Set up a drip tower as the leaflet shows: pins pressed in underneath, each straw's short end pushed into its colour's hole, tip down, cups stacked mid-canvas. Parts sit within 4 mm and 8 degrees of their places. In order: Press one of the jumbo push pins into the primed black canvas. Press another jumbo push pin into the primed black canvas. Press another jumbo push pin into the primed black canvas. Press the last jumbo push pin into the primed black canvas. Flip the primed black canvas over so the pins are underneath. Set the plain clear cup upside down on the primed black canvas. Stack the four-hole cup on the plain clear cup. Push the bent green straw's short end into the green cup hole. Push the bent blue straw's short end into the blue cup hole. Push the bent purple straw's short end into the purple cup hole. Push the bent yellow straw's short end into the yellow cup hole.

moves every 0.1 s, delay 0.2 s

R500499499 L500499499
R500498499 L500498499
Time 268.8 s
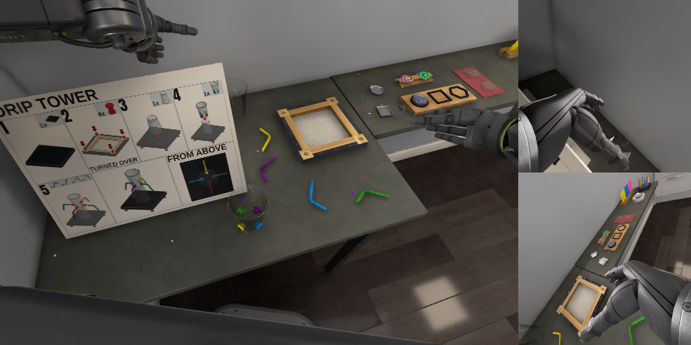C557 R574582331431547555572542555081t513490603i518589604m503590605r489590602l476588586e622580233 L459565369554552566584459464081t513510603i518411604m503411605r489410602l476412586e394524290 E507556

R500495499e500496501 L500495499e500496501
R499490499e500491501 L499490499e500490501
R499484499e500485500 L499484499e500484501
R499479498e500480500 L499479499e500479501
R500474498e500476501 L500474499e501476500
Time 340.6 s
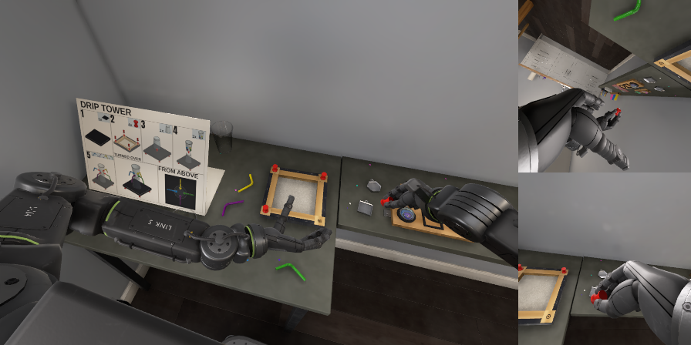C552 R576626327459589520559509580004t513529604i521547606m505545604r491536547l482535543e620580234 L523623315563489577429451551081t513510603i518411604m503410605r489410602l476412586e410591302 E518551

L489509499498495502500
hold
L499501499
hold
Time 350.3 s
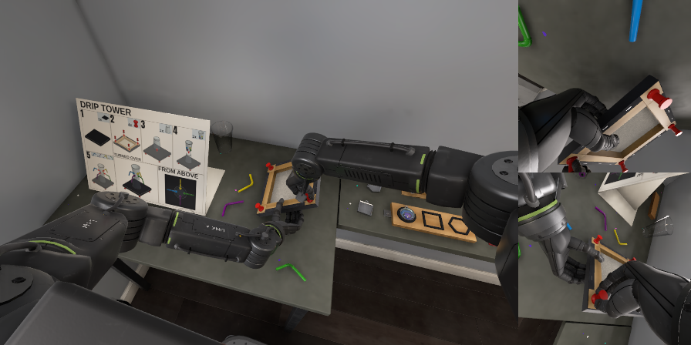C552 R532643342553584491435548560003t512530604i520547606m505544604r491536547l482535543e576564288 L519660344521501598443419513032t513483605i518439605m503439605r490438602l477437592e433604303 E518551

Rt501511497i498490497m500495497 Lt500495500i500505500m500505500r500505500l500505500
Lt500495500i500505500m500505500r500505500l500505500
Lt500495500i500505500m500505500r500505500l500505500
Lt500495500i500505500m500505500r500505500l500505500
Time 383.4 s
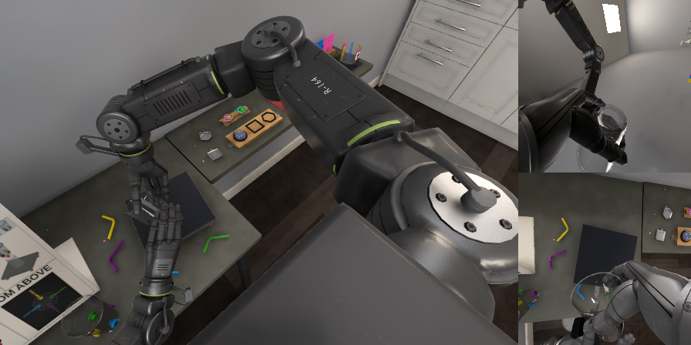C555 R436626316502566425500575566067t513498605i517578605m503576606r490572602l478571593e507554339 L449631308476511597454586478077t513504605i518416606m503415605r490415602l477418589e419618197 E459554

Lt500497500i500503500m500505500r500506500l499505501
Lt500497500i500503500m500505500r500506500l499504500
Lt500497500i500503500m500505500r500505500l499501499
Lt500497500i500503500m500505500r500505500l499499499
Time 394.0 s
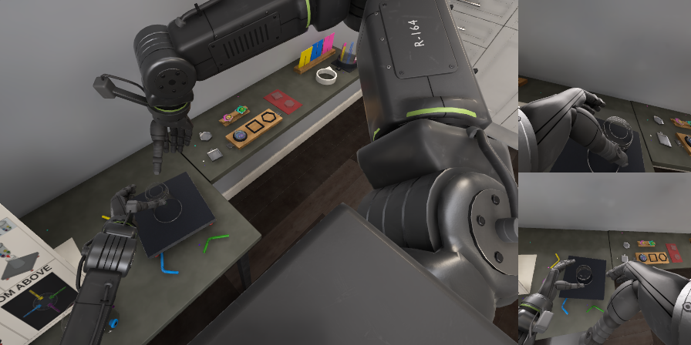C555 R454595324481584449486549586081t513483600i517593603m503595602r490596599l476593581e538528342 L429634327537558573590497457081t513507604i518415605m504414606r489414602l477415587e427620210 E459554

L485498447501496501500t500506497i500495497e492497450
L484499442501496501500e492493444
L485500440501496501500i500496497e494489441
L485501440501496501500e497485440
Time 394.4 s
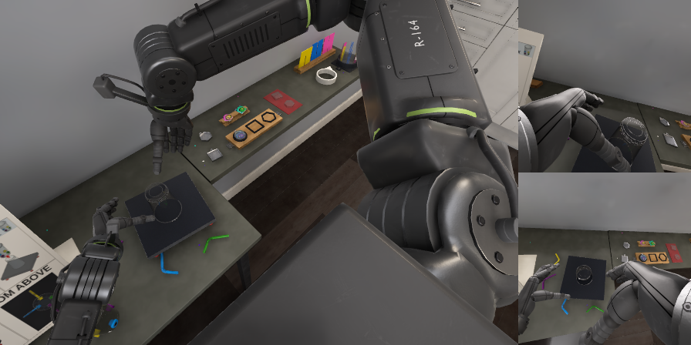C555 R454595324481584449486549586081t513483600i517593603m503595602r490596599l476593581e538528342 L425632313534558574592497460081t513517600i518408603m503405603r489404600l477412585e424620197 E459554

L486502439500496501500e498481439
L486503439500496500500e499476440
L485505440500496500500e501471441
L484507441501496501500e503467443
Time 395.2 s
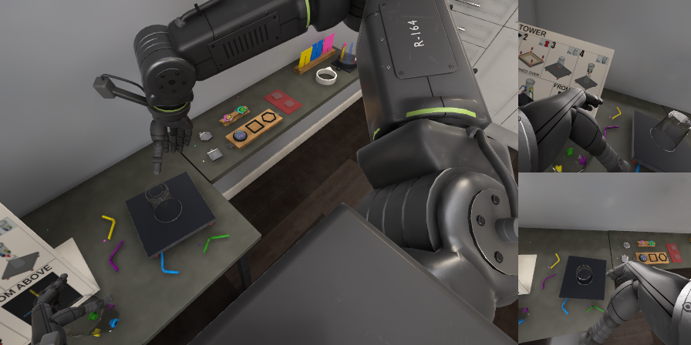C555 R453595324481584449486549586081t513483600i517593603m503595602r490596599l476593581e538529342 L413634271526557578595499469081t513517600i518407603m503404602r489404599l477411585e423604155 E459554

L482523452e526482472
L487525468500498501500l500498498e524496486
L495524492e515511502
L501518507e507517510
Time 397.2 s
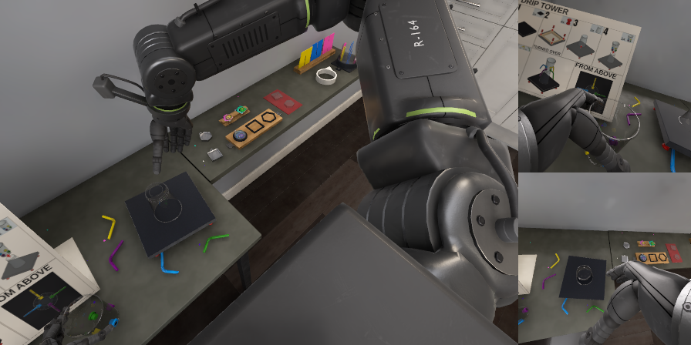C555 R453595324481584449486549586081t513483600i517594602m503595602r490596599l476593581e538528342 L408655263522557579596500473081t513516600i517407603m503404602r489404599l477410584e436608152 E459554

hold
Lt500496503i500508503m500506503r500507503l499505503
Ri501503498
Lt500495503m500506502l499505503
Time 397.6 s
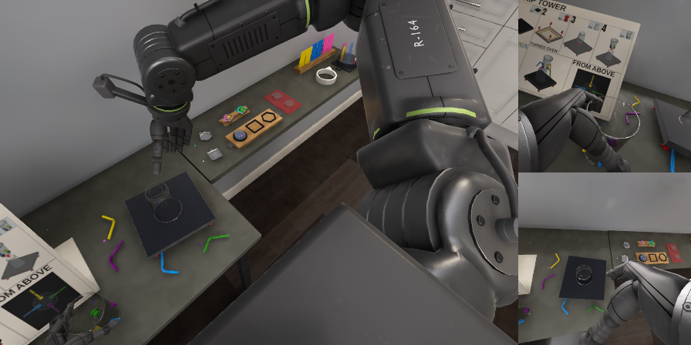C555 R453595324481584449486549586081t513483600i517593603m503595602r490596599l476593581e538528342 L408656265522557579596500474081t513516600i517407603m503404602r489404599l477410584e437610154 E459554

Lt500494502i500504500m500506500r500505501l500505502
Lt500494502i500502500m500505500r500505500l500505502
Lt500499500i500497499m500506500r500505500l500503501
Lm500506500r500505500l500503501
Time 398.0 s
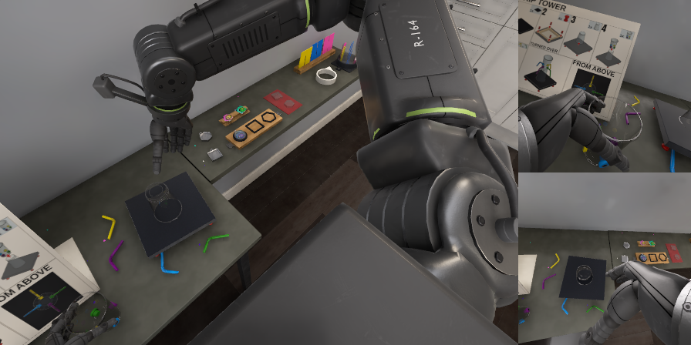C555 R453595324481584449486549586081t513483600i518592603m503595602r490596599l476593581e538529342 L408656265522557579596500474081t513512603i517416606m504412605r489411602l477418589e437610154 E459554

Lm500506500r500505500l500507502
Lt500501500m500506500r500505500l500510502
Lm500506500r500505500l500508501
Lm500505500r500505500l500505500
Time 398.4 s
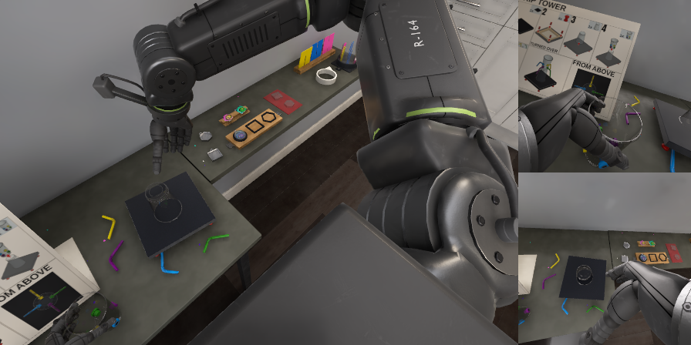C555 R453595324481584449486549586081t513483600i518592603m503595602r490596599l476593581e538529342 L408656265522557579596500474081t513510603i517415606m504419605r489418602l477424591e437610154 E459554

Lm500505500r500505500l500504500
Ri500503498 Lm500505500r500505500l500504500
Ri500503498 Lm500505500r500505500l500505500
Ri500503498 Lt500483504i500506502m500503500r500499500l500489499
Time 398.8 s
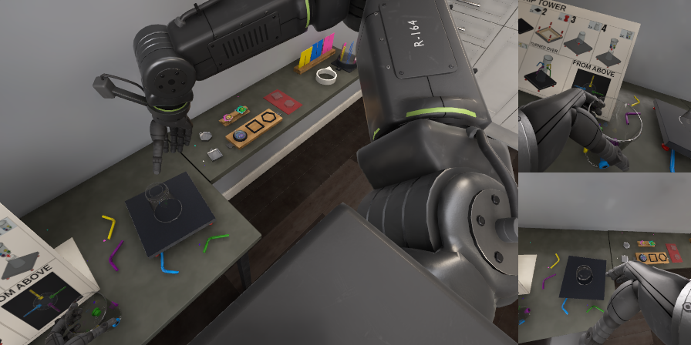C555 R453595324481584449486549586081t513483600i518593603m503595602r490596599l476593581e538529342 L408656265522557579596500474079t513511603i517415605m504425605r490424602l477433592e437610154 E459554

Lt501464503i500516503m500507499r500497500
Lt502451499i500523503m500512498
Lt502457498i500522502m500515497
Lt502458496i500524500m500518496r500503500l500502501
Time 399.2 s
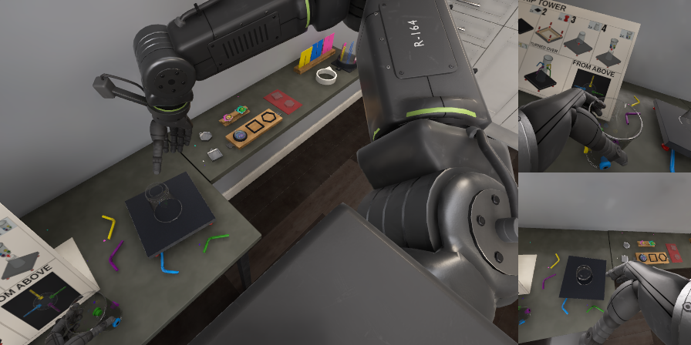C555 R453595324481584449486549586081t513483600i518592603m503595602r490596599l476593581e538528342 L408656265522557579596500474070t513504605i517418606m504426605r490426602l477426592e437610154 E459554

Lm500519496r500503500
Li500519499
hold
hold
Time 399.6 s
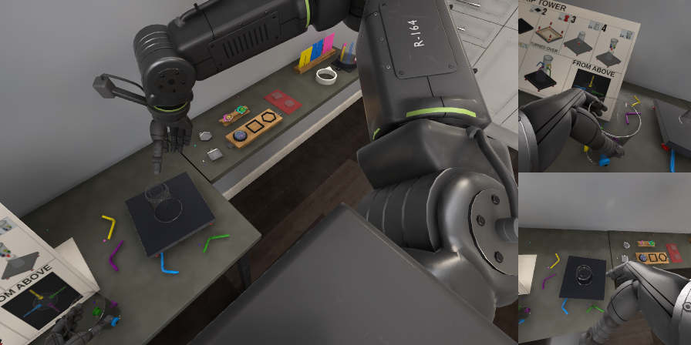C555 R453595324481584449486549586081t513483600i518592603m503595602r490596599l476593581e538529342 L408656265522557579596500474060t512499606i517425607m503427605r490427602l477425592e437610154 E459554

Rm500499500l500500501
Rt500502501i498502499m500486501r500494501l500499501
Rt500504502i497499500m500460493r500467500l501486507
Rt500506503i496497501m501449474r501443480l504453502
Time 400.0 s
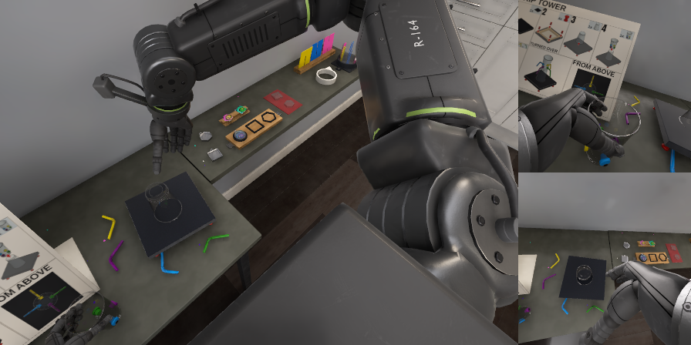C555 R453595324481584449486549586081t513483600i518592603m503595602r490596599l476593582e538529342 L408656265522557579596500474060t512498606i517425607m503427605r490427602l477426592e437610154 E459554

Rt500505503i497497501m502459463r502448458l506442479
Rm502480469r502472461l505458462
Rr501493478l503485469
hold
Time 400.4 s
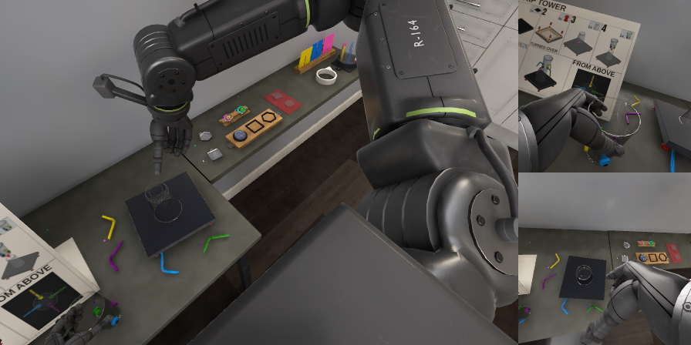C555 R453595324481584449486549586065t512488602i514589604m504543579r490540581l480548584e538529342 L408656265522557579596500474060t512498606i517425607m503427605r490427602l477426592e437610154 E459554

Rm500499498r500500498
Rm500500499r500500498l500500498 L501496500t502471499i499513501m500512499
L500491500t501481501i499507501m500509499e490494498
Rr500500498 L500484500t501487501i500505500m500508499e487491496
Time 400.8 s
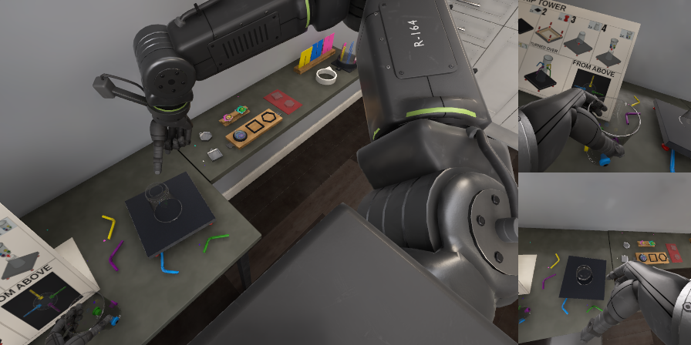C555 R453595324481584449486549586061t512490603i513589604m505537563r491533559l482533553e538528342 L408656265522557579596500474060t512498606i517425607m503427605r490427602l477426592e437610154 E459554

Rl500500498 L500479499t500492501i500503500m500507499e485490494
R501504499503495501500t500505501i499495501r500500498 L501480499t500494501i500502500e489492495
R502511499507486502500t500509500i499490498 Lt499496501i500501501
R502518498511477502500t500511495i500489495 Lt499496501i501500501m501508500
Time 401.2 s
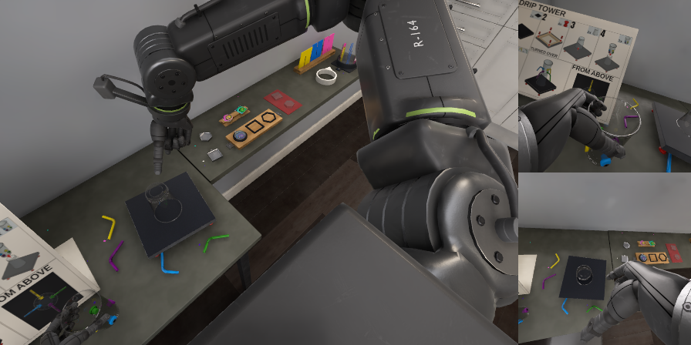C555 R453595324481584449486549586061t512490603i513589604m505537563r491533557l482533551e538529342 L408651265522557579596500474063t513500606i517423607m503426605r490427602l477426592e433607153 E459554

R502522498514473503500t500506496 Lt499496501i501500500m501509500
R502523497515471503500t500504494i500496494 Lt500495501m501508499
R503523497515471503500t500503498i500499500e499508502 Lm500507499
R503523495514471503500t500506499i500495499m500500498r500501499l501500499e499507502 Lt500495501i499500500
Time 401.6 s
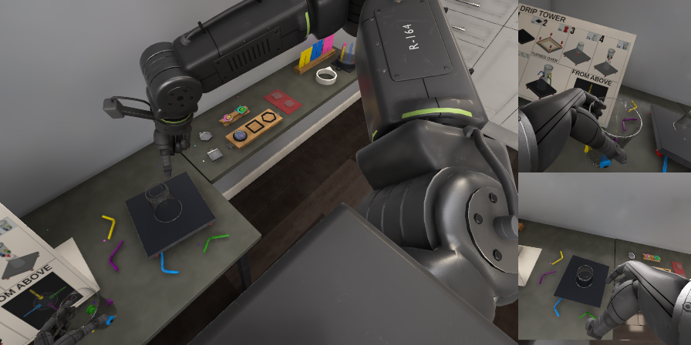C555 R454600324490589455465539585043t513501601i513576600m505537563r491533555l482533550e537531343 L408648265522557579597500474069t512505605i517419607m504427606r490427602l477426592e432606152 E459554

R503524494514472503500t499501498i500500499m499500500r500501500l501500500e500509503 Li500499500
R504524493514472504500t500500498m499500500e499511502 Lm500508499l500501500
R504525493514472504500m500500501e501514503
R504525492514471503500e504523504 Li500501500m500507499
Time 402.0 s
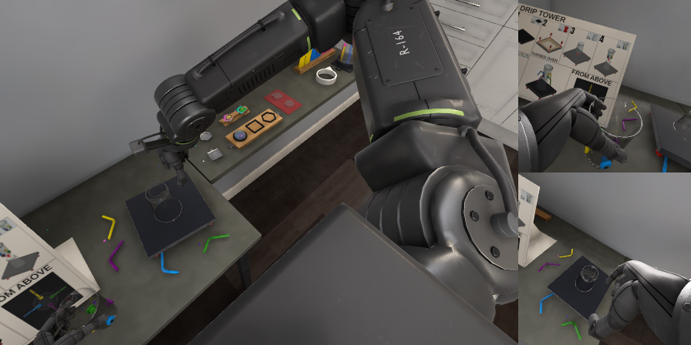C555 R455609323500595470435523573036t512506598i513572598m505537562r491534555l482533550e537534343 L408648265522557579596500474068t513504605i517420607m503427606r490428602l477426592e432606152 E459554

R504526491514471503500e504525504
R505526491514472503500e503522503 Lm501506499r500501500
R505527490514472503500e502523502
R504528489514472503500e502524502
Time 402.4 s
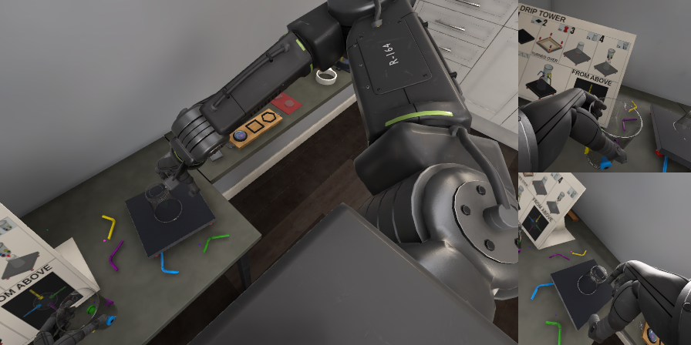C555 R456618321504599488413509548039t513505597i513575597m505537562r491534555l482533550e538541345 L408648265522557579596500474068t512504605i517421607m503427606r490428602l477427592e432606152 E459554

R503529487514471504500
R502531486514471504500
R501533484514471503500e495529499
R499536482514472503500
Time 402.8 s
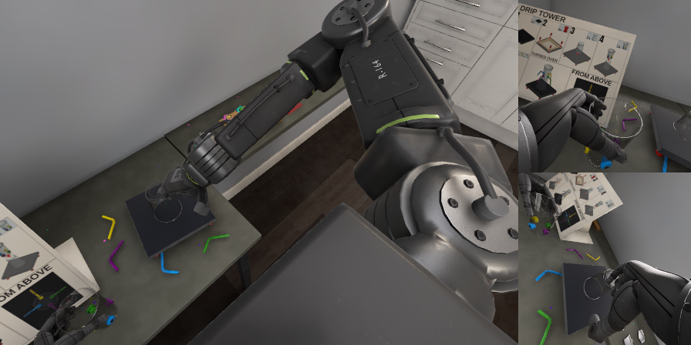C555 R457629318501600507401500515039t513505597i513575597m505537562r491534555l482533550e538549345 L408649265522557579596500474068t513504605i517421607m504427606r490428602l477427592e432606152 E459554

R497538479514472503500
R496541476514472504500
R494543473514471504500
R493542477513475503500
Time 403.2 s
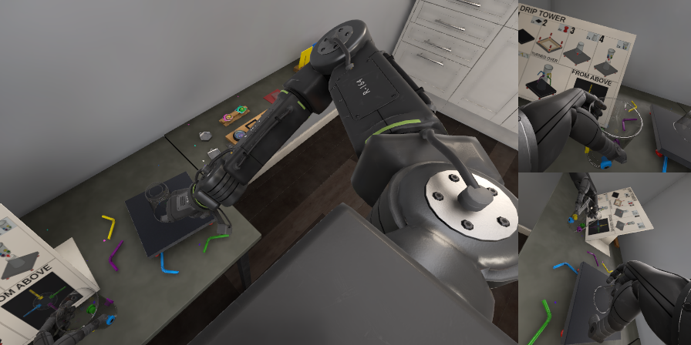C555 R456641313492597523402497480039t513504597i513575597m505537562r491534555l482533550e535559345 L408648265522557579596500474068t513504605i517421607m504427606r490428602l477427592e432606152 E459554

R493539484510480502500
R493535494507487502500
R492531502503493501500e489518493
R492524508
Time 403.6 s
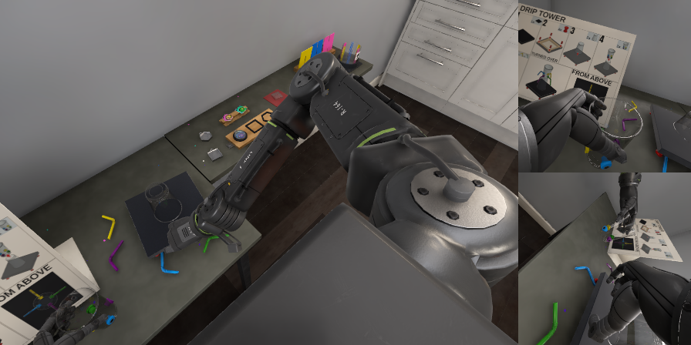C555 R453656306480592534414499450039t513504597i513575597m505537562r491534555l482533550e528570342 L408648265522557579596500474068t513504605i517421607m504427606r490428602l477427592e432606152 E459554

R493515511
R494508511
R493503511
R493500511
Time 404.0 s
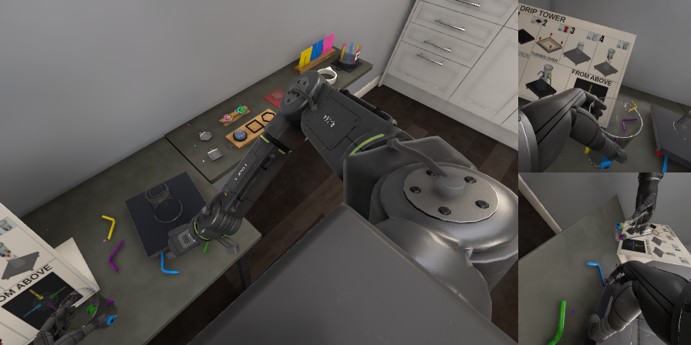C555 R450666307477591535417500444039t513504597i513575597m505537562r491534555l482533550e524576340 L408648265522557579596500474068t513504605i517421607m504427606r490428602l477427592e432606152 E459554

R493499511
R493499511
R493499511
R493499511
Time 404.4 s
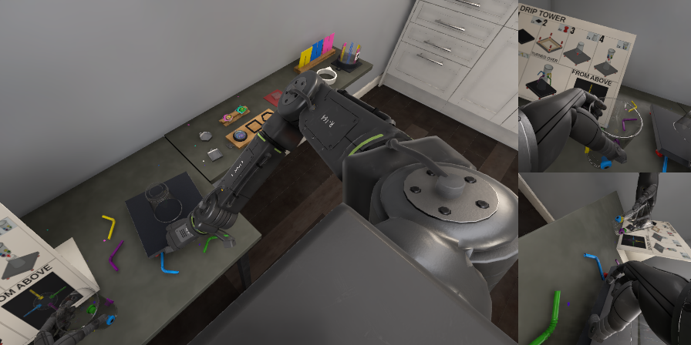C555 R448667312477591535417500444039t513504597i513575597m505537562r491534555l482533550e523576340 L408648265522557579596500474068t513504605i517421607m504427606r490428602l477427592e432606152 E459554

R493499510
R493499511
R494499511
R495499509
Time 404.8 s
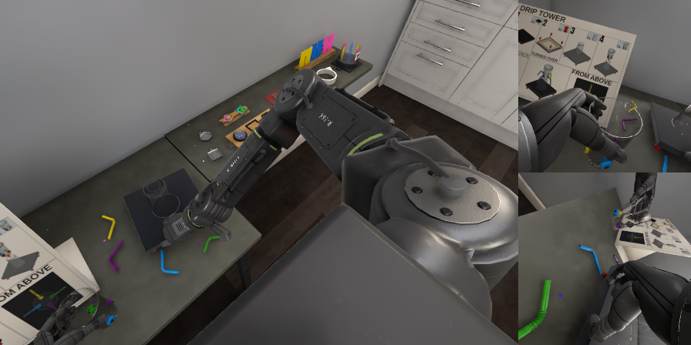C555 R445666316477591535417500445039t513504597i513575597m505537562r491534555l482533550e522575340 L408648265522557579596500474068t513504605i517421607m504427606r490428602l477427592e432606152 E459554

hold
hold
hold
hold
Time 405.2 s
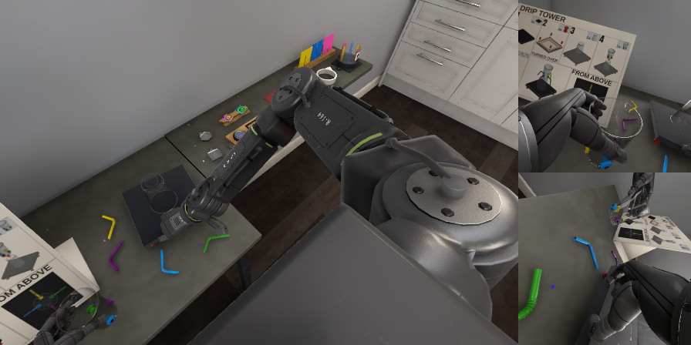C555 R443666319477591535417500445039t513504597i513575597m505537562r491534555l482533550e520574340 L408648265522557579596500474068t513504605i517421607m504427606r490428602l477427592e432606152 E459554

hold
R501500500
hold
R501500501
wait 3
R504497495
R507494490500501500500t500502497i500497497 L501496501500500499500
R511493491497510501500t500507494i500491494 L500482507498501495500
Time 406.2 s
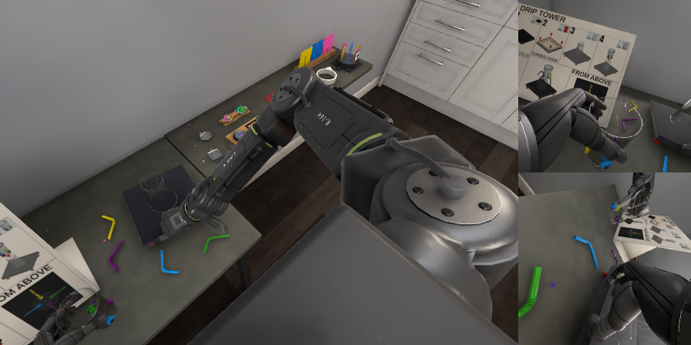C555 R443667319477591535417500445039t513505597i513575597m505537562r491534555l482533550e520574340 L408648265522557579596500474068t513504605i517421607m504427606r490428602l477427592e432606152 E459554

R513493494493521501500t501511494i501488495e518509500 L499466513495501491500
R515495498490528501500t501510496i501490497e522512499 L499452519492501487500
R515495498489531501500t501510499i501491500e521513498 L499444523490502485500
R515495499489531502500t501510500i501495500e521514497 L500440525489503483500
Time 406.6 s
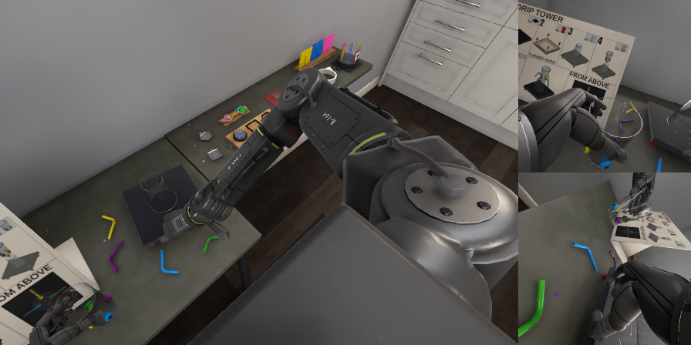C555 R446665317480592534411498454028t513511592i513566592m505537562r491534555l482533550e524575340 L408643267525558578596494473068t513504605i517421607m504427606r490428602l477427592e425604153 E459554

R515495499490531502500i501495500 L501439526489504482500
R515495499490531501500t500498500i500498499 L501439527491505480500
R516495499490531501500t500497499i501495498m500500498r500500499l500500499 L502440529492507478500
R516495499490531501500t500499500i500498500m500499500r500499500l499500500 L502444532495510475500
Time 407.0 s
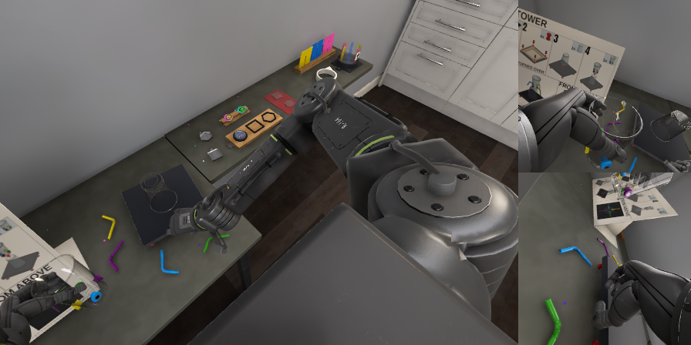C555 R452663316490596527401492491012t514523591i514558592m505537562r491534555l482533550e532580339 L408623276538561570592472474068t513504605i517421607m504427606r490428602l477427592e405596164 E459554

R515495500490531501500t500503500m500500501l500500501e511510495 L503449534498513473500e475487547
R515495500490531501500t500502500m500500501r500500501l500500501e509509495 L503461531503516473500e482489537
R515495500490531502500t500502499i500497499m500500499r500501499l501500499e508508495 L501474525507518474500
R516498499490531501500t500501500i500499500m500501500r500501500l501500500e508510494 L499491517511520476500
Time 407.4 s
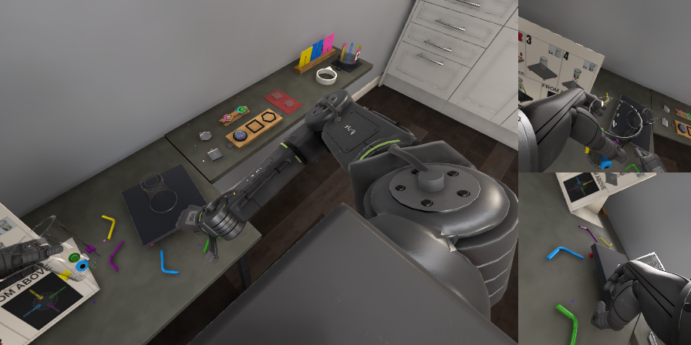C555 R457661315498599516405493531011t514522591i515555591m505536562r492533555l482533550e537585337 L409604286562551560577445468068t513504605i517421607m504427606r490428602l477427592e395592180 E459554

R515502498490529501500t500502499i500498499m500500499e506511494 L497504511515521479500
R511514499493522501500t500501500i500501500m500500501e502513493 L496515506517521480500
R507523499496513501500 L496519504518519482500
R503520499 L497514502513513488500
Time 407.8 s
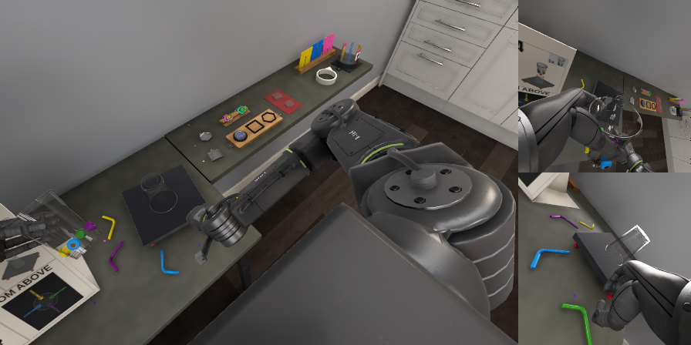C555 R462661315500600504424498564009t514524590i515554591m505537562r492534555l483533550e540588335 L410598293586524545547430446068t513504605i517421607m504427606r490428602l477427592e394593188 E459554

hold
L501502499
R501500500
hold
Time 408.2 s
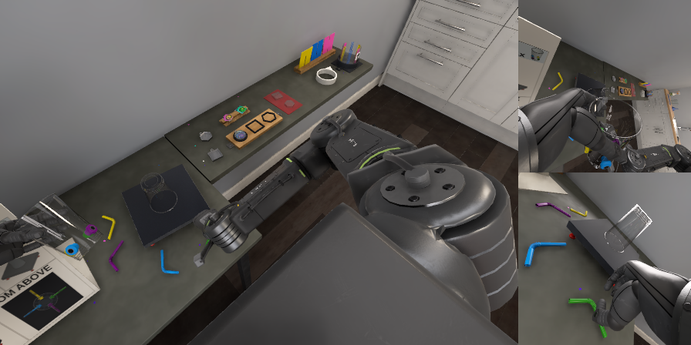C555 R464667315500600500432500573009t514524590i515554591m505536563r492534555l483533550e540592333 L409602294595502531525435428068t513504605i517421607m504427606r490428602l477427592e399600192 E459554

hold
hold
R501509499
R501517499
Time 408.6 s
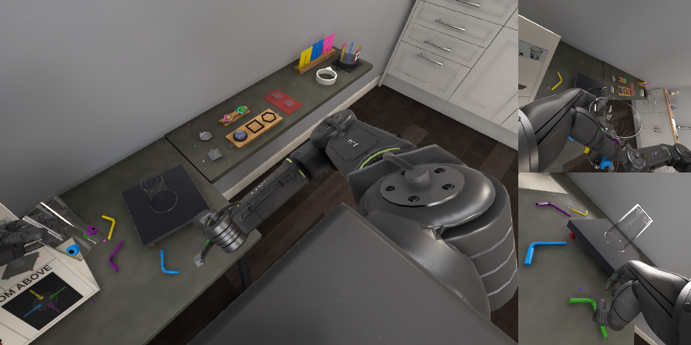C555 R464668315500600500431500573009t514524590i515554591m505536563r492534555l483533550e540592333 L409602294595502531525435428068t513504605i517421607m504427606r490428602l477427592e398600193 E459554

R501521499500500499500
R501518499
R501514499
R501512499
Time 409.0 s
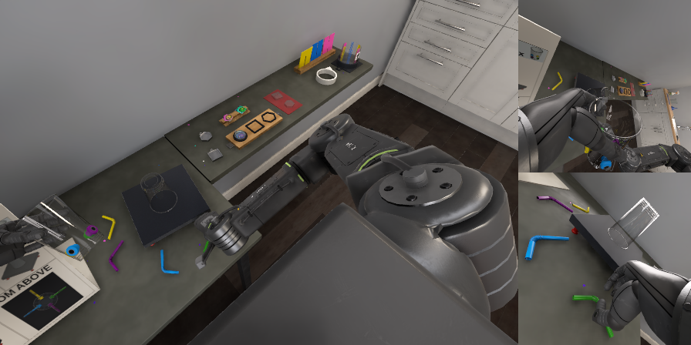C555 R464672315500600500431500573009t514524590i515554591m505536563r492534555l483533550e539594331 L409602294595502531525435428068t513504605i517421607m504427606r490428602l477427592e398600193 E459554

hold
hold
hold
Rt500502501i500499502
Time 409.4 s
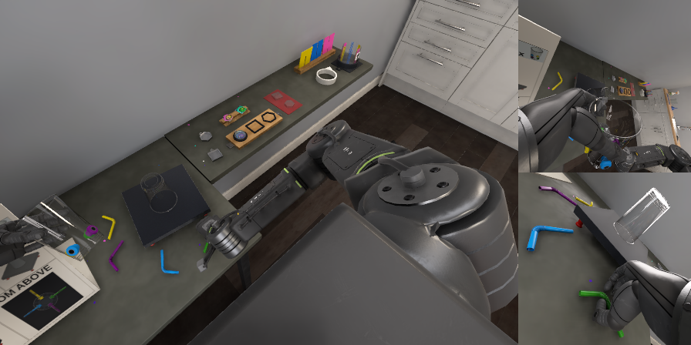C555 R464677315501600500431500573008t514524590i515554590m505536563r492534555l483533550e539596330 L409602294595502531525435428068t513504605i517421607m504427606r490428602l477427592e398600193 E459554

Rt500504500i500497501 L501499500
Ri500496501
Rt500503500i500496501
Ri500496501
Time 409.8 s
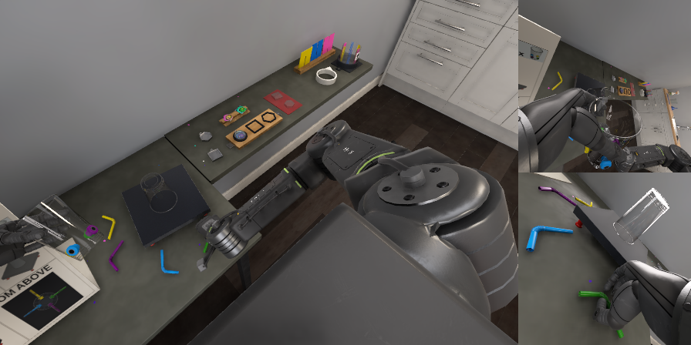C555 R464677315500600500431500573005t514527590i515553591m505536563r492534555l483533550e539596330 L409602294595502531525435428068t513504605i517421607m504427606r490428602l477427592e398600193 E459554

Ri500496501
Rt500497500i500496501
Ri500496501
Ri500496500
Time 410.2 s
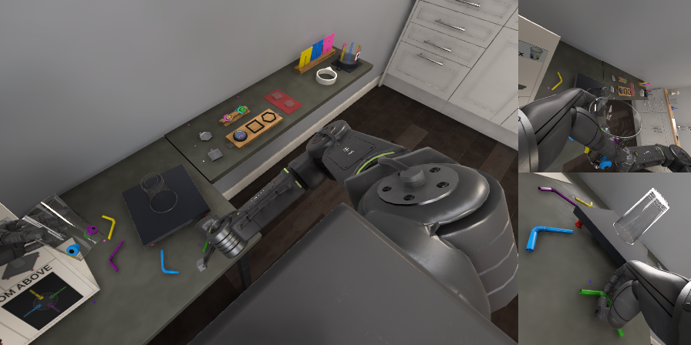C555 R464677315500600500431500573001t514529590i515548591m505536563r492534555l483533550e539596330 L409602294595502531525435428068t513504605i517421607m504427606r490428602l477427592e398600193 E459554

R502502499i500496500
Rt500503499i500498499
Rt501510496i501494496m500500498r500500498l500500498
Rt502516493i502489493m500500497
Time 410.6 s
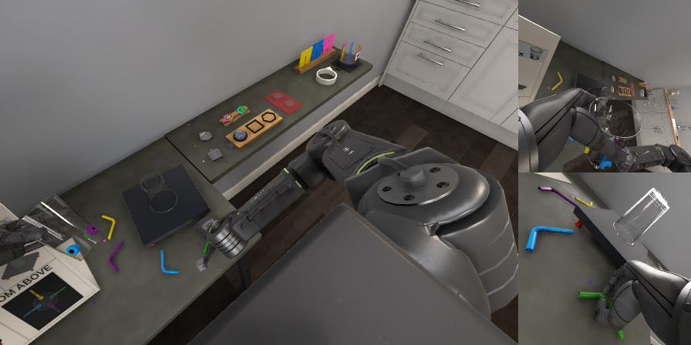C555 R464677315500600500431500573002t514526590i516544591m505536563r492534555l483533550e539596330 L409602294595502531525435428068t513504605i517421607m504427606r490428602l477427592e398600193 E459554

Rt502515493i503488492r500500497
Rt502514493i503486491m500500497l501500498
Rm500500497r500500498
Rr500500498l501500498
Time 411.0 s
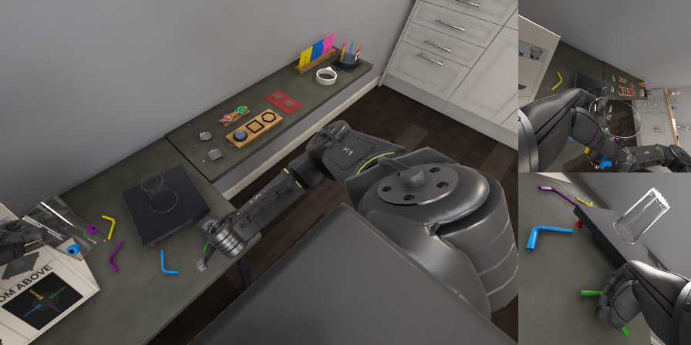C555 R464677315500600500431500573000t515530589i516544590m505536560r492534553l482533548e539596330 L409602294595502531525435428068t513504605i517421607m504427606r490428602l477427592e398600193 E459554

Rm500500497r500500498l500500498
hold
Rm500500497r500500498l500500498
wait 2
R501495499m500501499r500501498l500501499 L505504499502500499500
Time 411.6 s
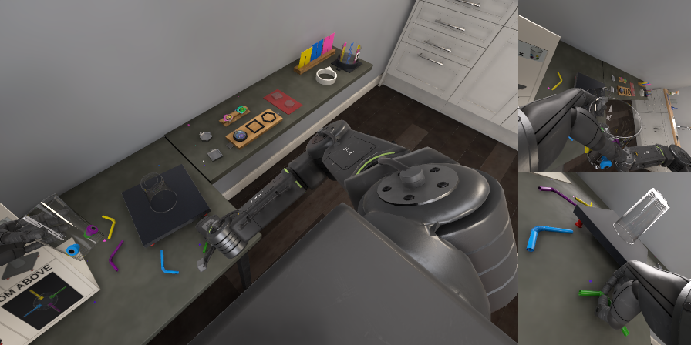C555 R464677315500600500431500573000t515530589i516544591m505537555r492534550l482533545e539596330 L409602294595502531525435428068t513504605i517421607m504427606r490428602l477427592e398600193 E459554

R501487499500500500500e500492506 L509508498504499498500
R499474500499499502500 L513513497507499496500
R495464500498498504500 L515516497508499496500
R484459502494497512500 L517518497508499495500
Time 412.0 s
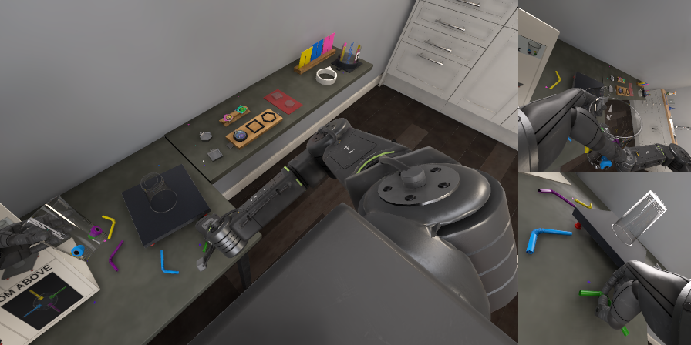C555 R464674315500600500431500573000t515530589i516544591m505537553r492535548l482534544e539595330 L411604293595500531524437426068t513504605i517421607m504427606r490428602l477427592e400601192 E459554

R472459504490494520500t502513493i504486489m500500499r499501499l500501499 L519519497509499495500
R464462506487492526500e514485507 L519520497509499495500
R462464507486492528500 L519520497509499496500
R461465507486492528500 L518519497508499496500
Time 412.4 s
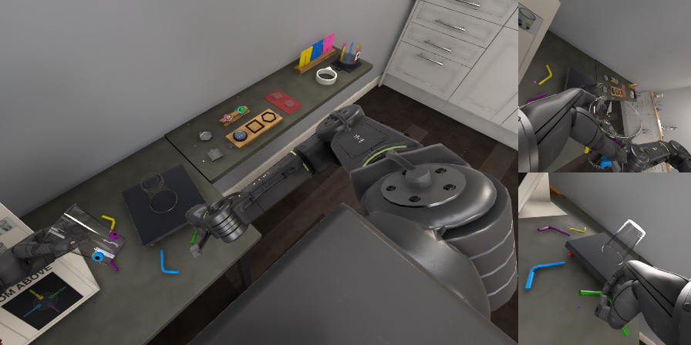C555 R457660315484598491428495569000t515530589i516544591m506537553r492535547l482534543e543590334 L416610293594491532521444420068t513504605i517421607m504427606r490428602l477427592e406607189 E459554

R461465506486492528500 L517517497508499496500
R465467500487492526500 L515515498507499496500
R472471493489493522500 L513513498506499497500
R484477484493496515500 L511511498505499497500
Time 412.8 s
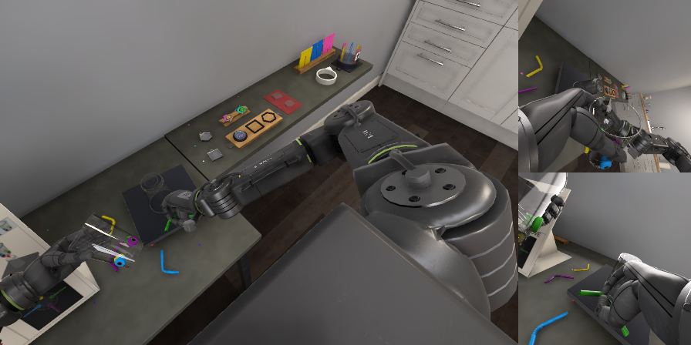C555 R441647317455585473426481564000t515530589i516544591m506537552r491535547l482535543e546588335 L422617292593483531519451415068t513504605i517421607m504427606r490428602l477427592e414614188 E459554

R494483477 L509509498504499498500
R500490481 L506506498
R501495489 L503502499501500499500
hold
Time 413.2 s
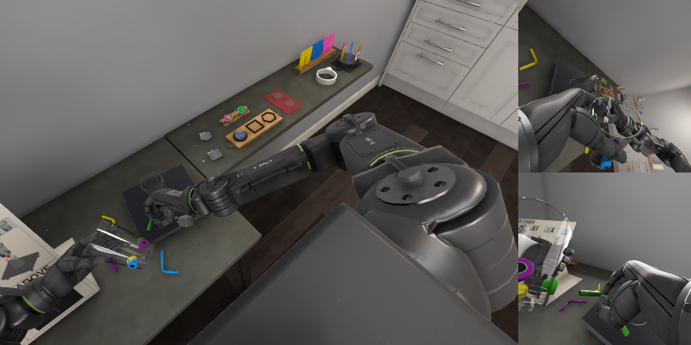C555 R435639311443574464426474562000t515530589i516544591m506537552r491535547l482535543e547592332 L426621291592478532519455413068t513504605i517421607m504427606r490428602l477427592e420617188 E459554

hold
L501500499
R501499498500500502500t502513494i504485488r500501500
R502497495500503507500e507513490
